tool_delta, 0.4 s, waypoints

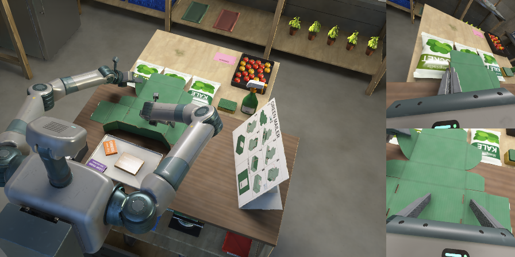R -60 1511 1243, 14 86 48, 96 0 -28, 125. L -183 1492 1502, 56 64 53, 82 -51 -25, 2. Base. Camera 1529, 5 78 62, 100 -7 0

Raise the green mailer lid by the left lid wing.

R485505520500496501501 L512523456490499516503 B500500500
